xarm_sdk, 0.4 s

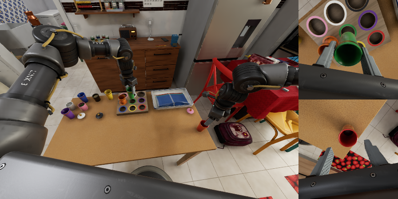R 457 -277 138, 0 0 -100, 87 -49 0, 66. L 604 218 144, 0 0 -100, -49 -87 0, 51. Base. Camera 127 11 633, 64 10 -76, 15 -99 0
right.set_servo_cartesian([457.3, -277.4, 137.8, -179.8, 0.1, 60.6])
right.set_gripper_position(510)
left.set_servo_cartesian([603.9, 218.5, 144.1, 179.8, 0.1, -29.6])
left.set_gripper_position(398)
base.move(0.0, 0.0, 0.0)

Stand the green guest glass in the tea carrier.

right.set_servo_cartesian([457.4, -277.2, 138.2, -179.8, 0.1, 60.6])
left.set_servo_cartesian([603.3, 219.4, 105.8, 179.7, 0.0, -29.6])
left.set_gripper_position(352)
